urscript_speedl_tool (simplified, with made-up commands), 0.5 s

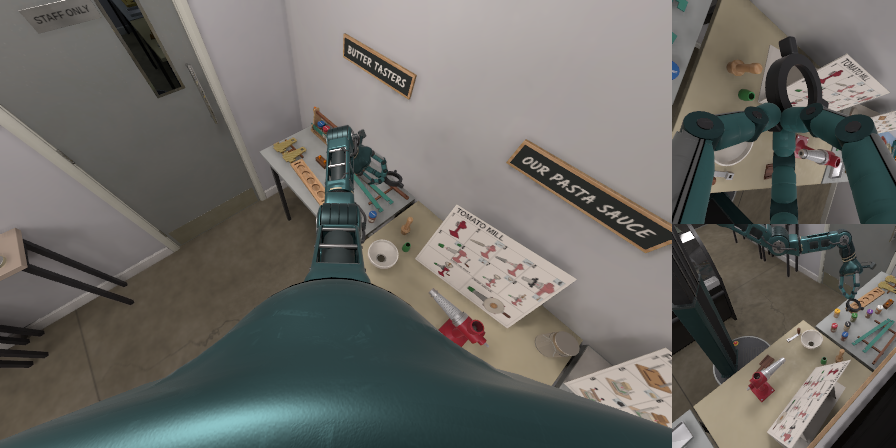R 153 647 568, 74 67 -3, 44 -52 -73, 3, tips 0 -12 151, 5 3 149, -10 6 152. Base. Camera 990, 0 86 51, 100 0 0

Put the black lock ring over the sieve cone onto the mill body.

speedl(in_tool([-0.146, 0.111, 0.144, -0.04, -0.11, -1.17]), a=5)
rq_move(244)
set_thumb([0.000, 0.012, -0.008])
set_index([-0.015, -0.008, -0.009])
set_middle([0.014, -0.006, -0.014])
set_base([0.000, 0.000, 0.000])
